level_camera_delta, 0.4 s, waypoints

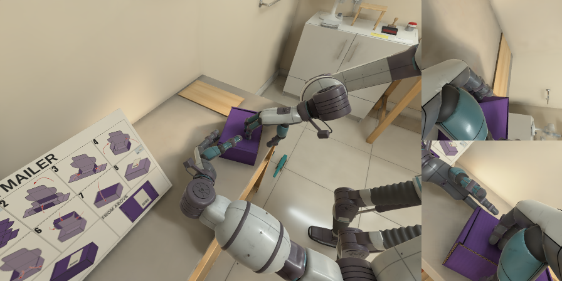R 191 535 501, -21 97 8, -92 -22 31, 61, tips 21 18 153, 30 99 154, 6 100 154. L 60 514 488, 70 -18 69, 51 -54 -67, 109, tips 21 8 153, 30 -119 157, 6 -124 154. Base. Camera 1416, 2 74 68, 100 -2 0

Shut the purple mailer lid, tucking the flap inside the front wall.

R502482500500499501511t500493500i500506500m500504501 L497493495499500496510t500506499i500489497m500494500 B500500500
